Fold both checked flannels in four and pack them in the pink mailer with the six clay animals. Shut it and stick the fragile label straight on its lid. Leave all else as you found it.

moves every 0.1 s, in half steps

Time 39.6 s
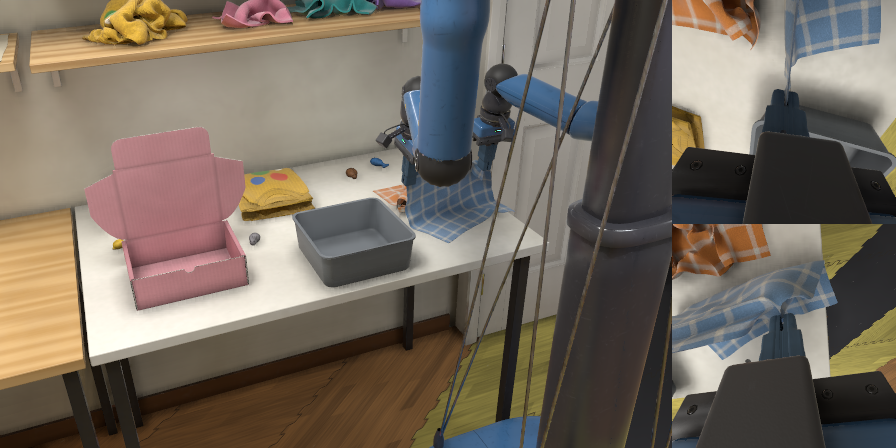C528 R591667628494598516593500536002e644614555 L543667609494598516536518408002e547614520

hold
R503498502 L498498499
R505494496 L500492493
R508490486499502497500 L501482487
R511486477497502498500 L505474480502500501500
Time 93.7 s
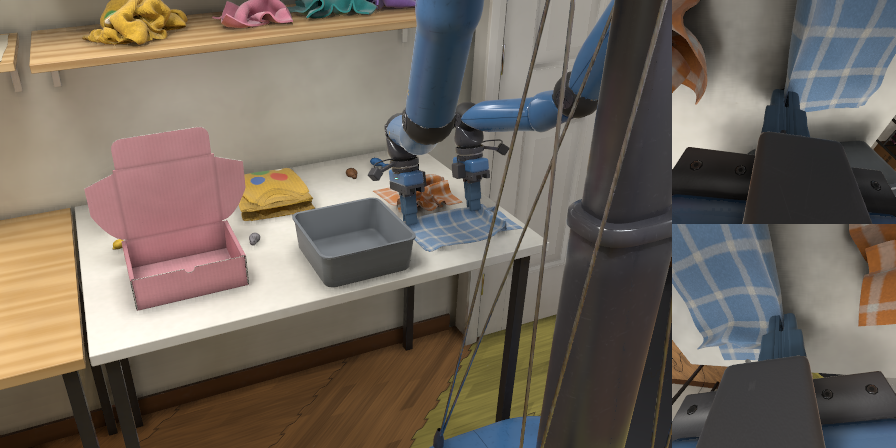C528 R586695625510597476466526590002e625605581 L544695609509597476534474409003e544605550

L497506505498500499500
R500500500500500500500
hold
hold
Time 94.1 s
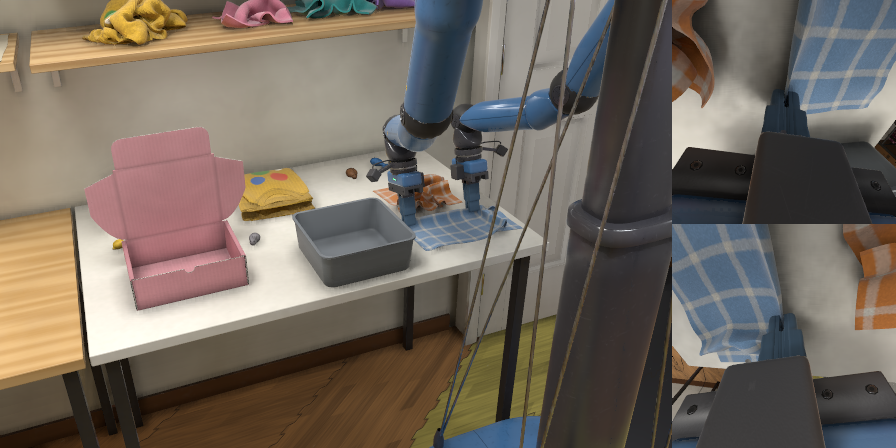C528 R586696626510597476466526590002e624605582 L544696610510596475534473410003e544604553

hold
R500500500500500500505 L500500500499500502504
R500500500500500500510 L500500500499500502507
R501498503 L500498500502498501500
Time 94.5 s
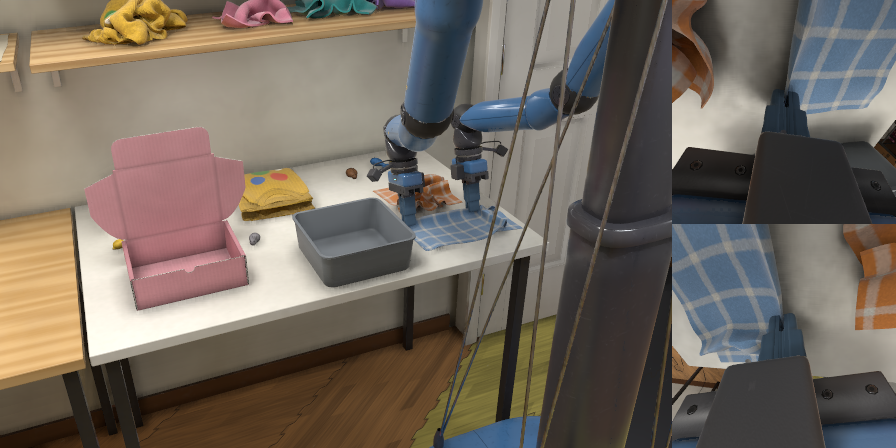C528 R586696626510597476466526590002e624605582 L544696610509596475534473410003e544604553

R500498504499500502516 L500498500502498501512
R498494503
R497488505503500502504 L501498503500500500503
R499476506506500501500 L500496504502500501500
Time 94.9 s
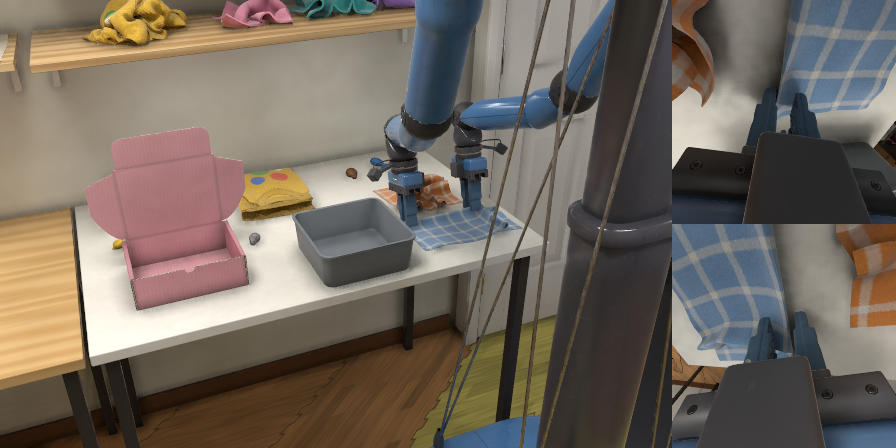C528 R586694627508597477465525590022e624605582 L544696610509597476535474410018e544604552

R499466506506500501500 L500492504503500502503
R500468504506508501500 L498486503503500502500
R500474500507516500503 L497480505503500502503
R503478495505524499500 L497478505504500500500
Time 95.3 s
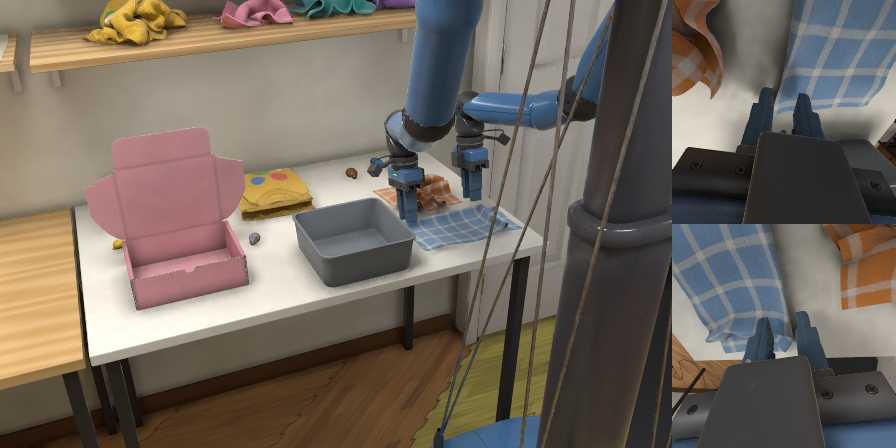C528 R586688628507598481471520594025e628607578 L543693611508597478535477409024e545605550

R505480491505530499500 L498478503504498500503
R507484488506532497500 L499476502505492503500
R508486486508532498500 L501476498506488506504
R510486483507530500500 L501474494509484505500
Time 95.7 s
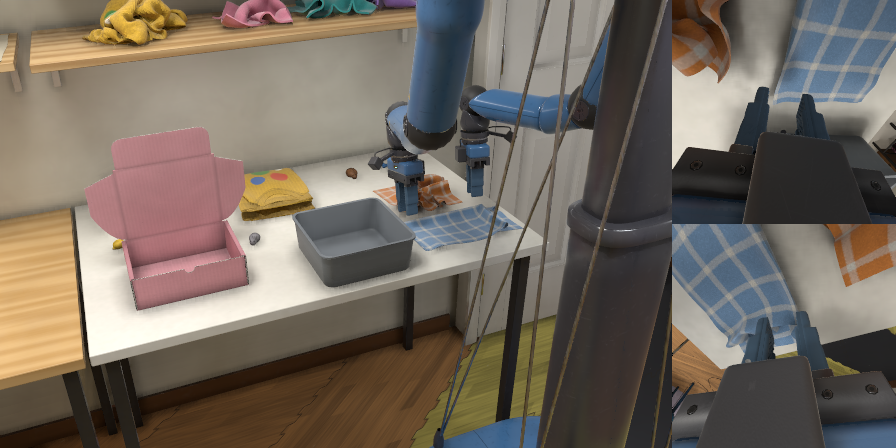C528 R587684626504599485494515599025e632610572 L543687612506598483540482410031e545607545

R512486479505530499503 L501472491509480505504
R510488478506532497500 L502472489507480504500
R509490480506532497504 L502472489507482504503
R510492483506532497500 L501472487508480507500
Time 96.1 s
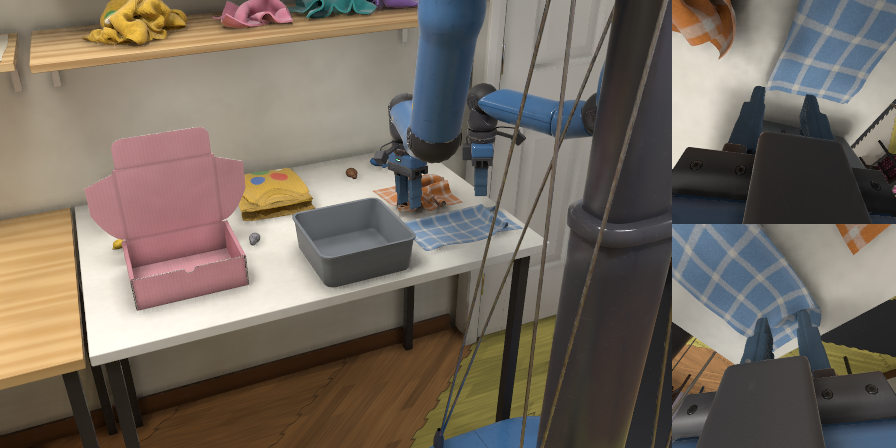C528 R589681621503599490518510598029e637612565 L543681610505599490554489416038e546610537

R511496481507532500500 L502472485508480507504
R511498481505532499500 L505474484507482504500
R510498483505534499500 L503476483507480504503
R507500483504536500500 L502478485509480505500
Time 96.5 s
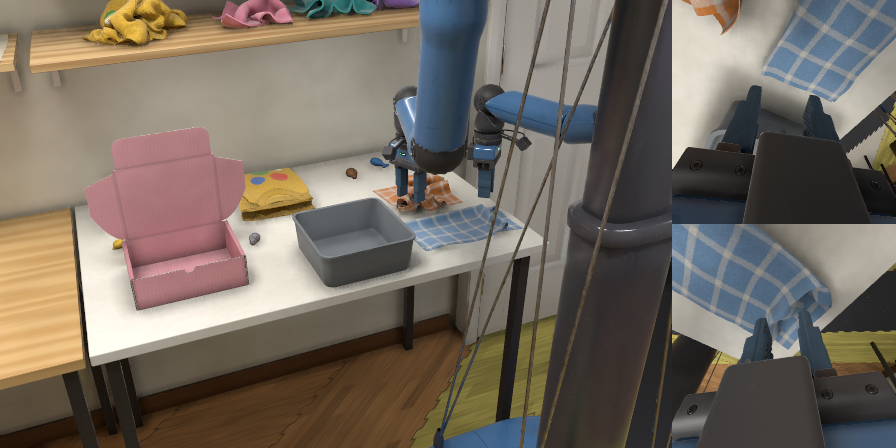C528 R592680617502600494543505590029e641613559 L544675606502600497566496425045e547612528

R507502483503536499500 L502482485507480504500
R509500484503536499500 L502484485503480502500
R509500484503536499500 L503486483502480501500
R509502484502536501500 L503488483499480502500
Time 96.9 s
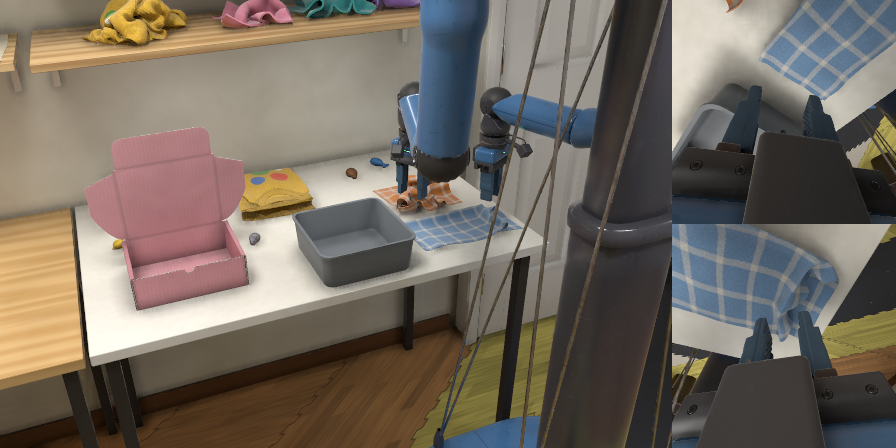C528 R593681614501600496566502575029e644614555 L544671603500600501577501437045e547613522

R508504482502536501500 L505488484497480501500
R508506482503536499500 L506488482500480500500
R507504483504536500500 L505490480500480500500
R509504484503532499500 L504492481500480500500
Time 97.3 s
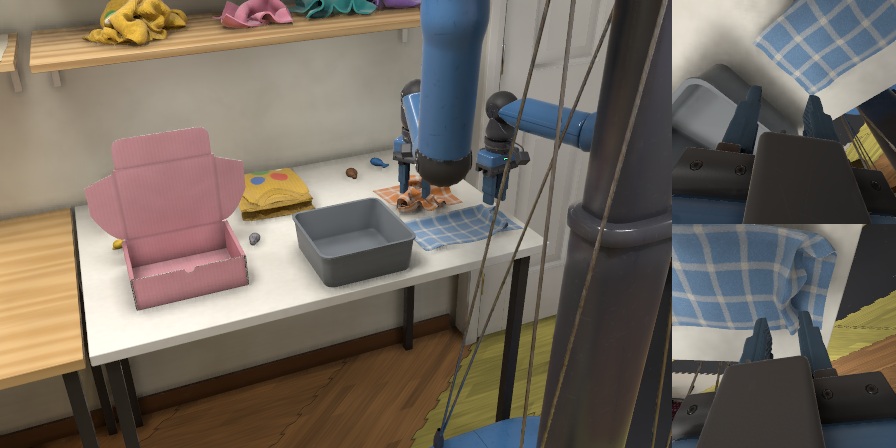C528 R595682610500600498585501553029e647614551 L545669599499600500586501449045e547614519

R508506486503528499500 L504492486500482500500
R505506487502524501500 L503496488500486500500
R503504490502518501500 L502498489500490500500
hold
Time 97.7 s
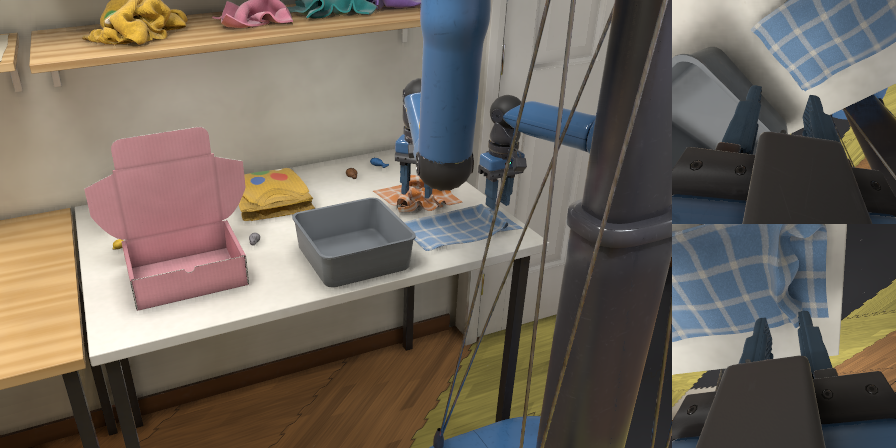C528 R597683607499600500593500537029e650614548 L546668596499600500591501460045e547614516

R501502498500502500500
hold
hold
R495506509500500500497
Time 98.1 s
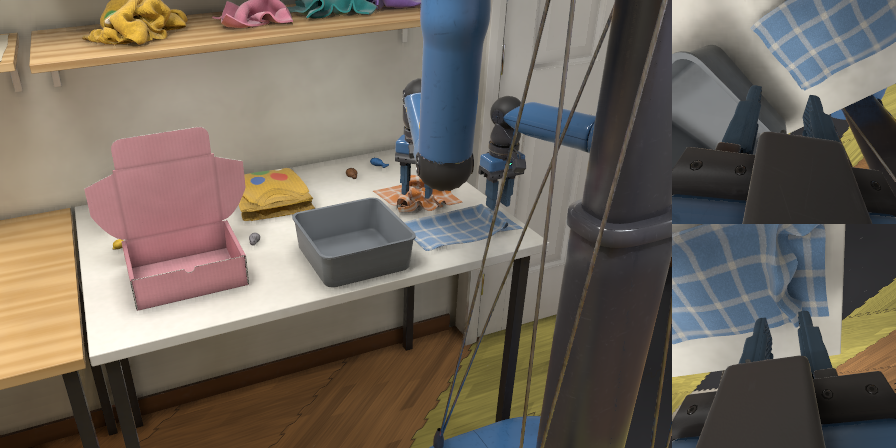C528 R597683607500600500593500536029e650614548 L546668596499600500592501460045e547614516

R490514517
R489516519
R490516517500500500491
R492516514
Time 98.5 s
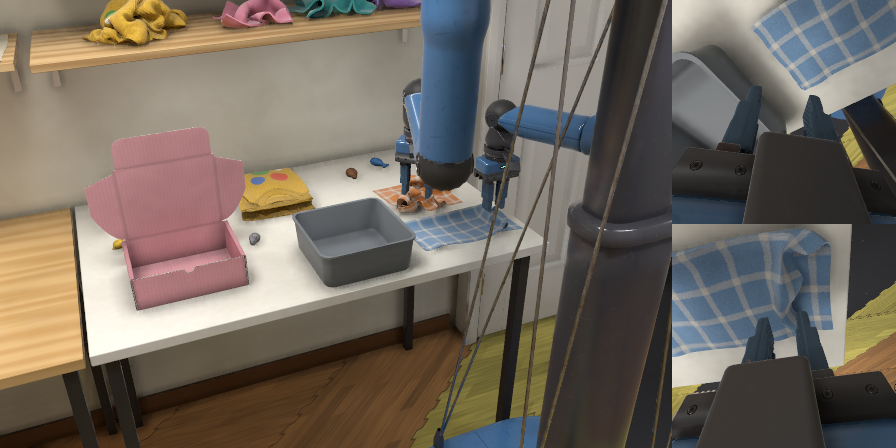C528 R595687611500600500593500536020e647614552 L546668596499600500592501460045e548614516

R493514512500500500497
R495512509
R497512505
R498512503
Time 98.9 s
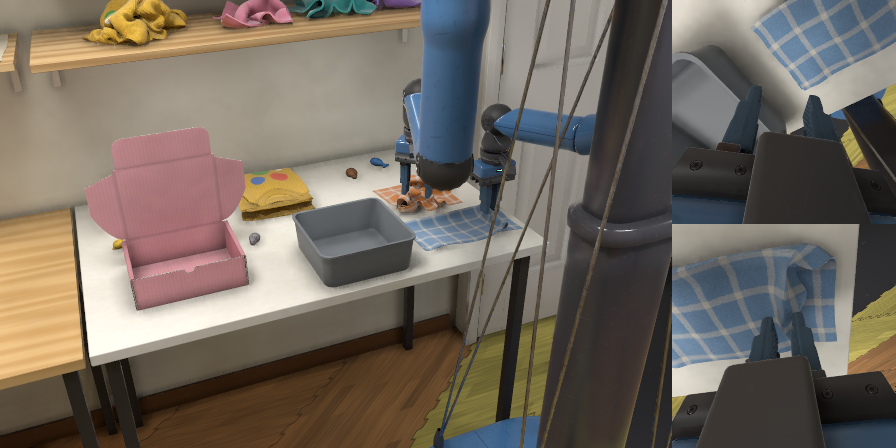C528 R593690613500600500593500536017e645614554 L546668596499600500592501460045e548614516

R500512500500498500503
R500510500
R500510500500500500506
R502508501
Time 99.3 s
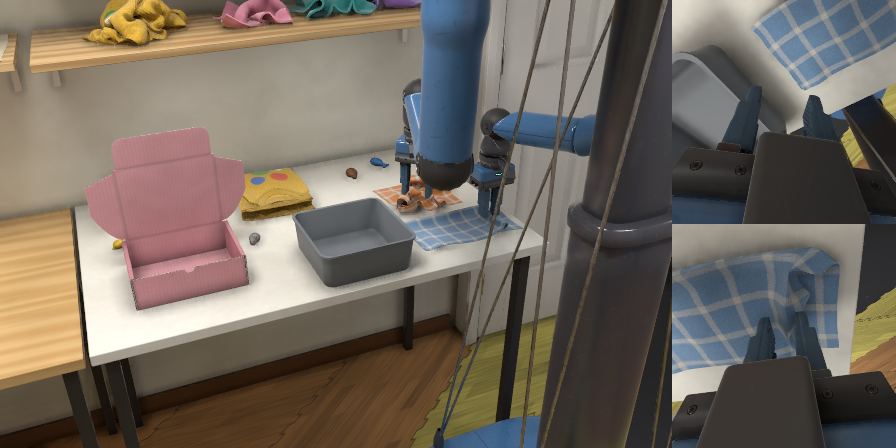C528 R593692613500600500593500536023e644614555 L546668596499600500592501460045e548614516

R503508499
R503508499
R503508499500500500505
R503508502
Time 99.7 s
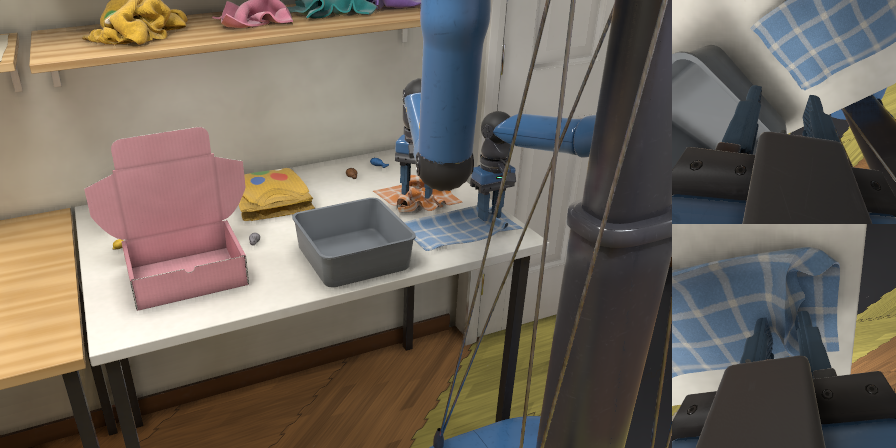C528 R594694613500600500593500536028e644614555 L546668596499600500592501460045e548614516

R503508502500500500503
R504506500
R504504500500500500503
R503504502
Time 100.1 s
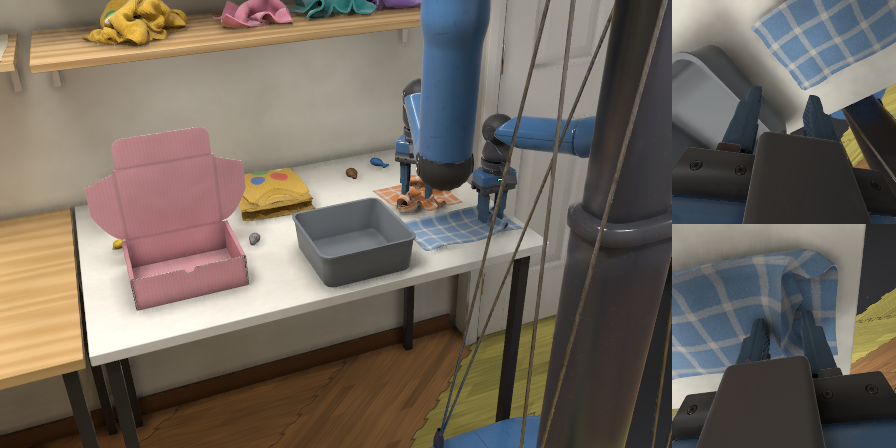C528 R595696614500600500593500536034e644614555 L546668596499600500592501460045e548614516

R503504502
hold
hold
R500500500
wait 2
R500500500
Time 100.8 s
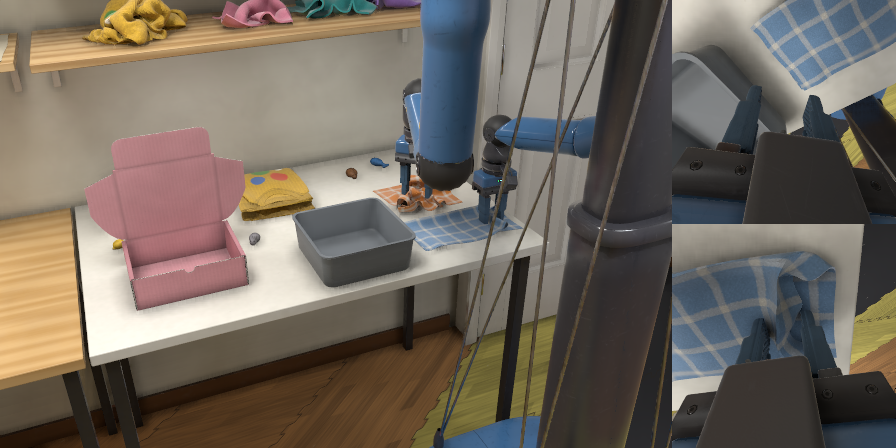C528 R595696614500600500593500536034e644614555 L546668596499600500592501460045e548614516

R500502500
R500502500500500500504
R503500499
R504500500500500500509
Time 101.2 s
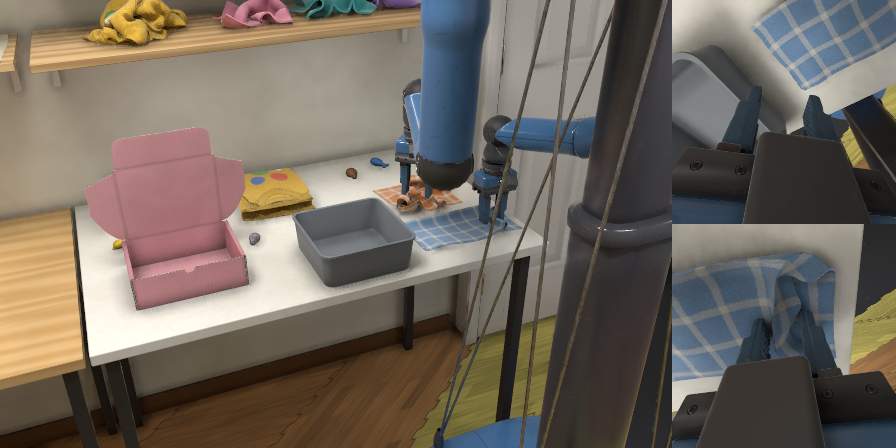C528 R595697614500600500593500536034e644614555 L546668596499600500592501460045e548614516

R506500501
R506500501500500500509
R504500500
R503498502500500500505
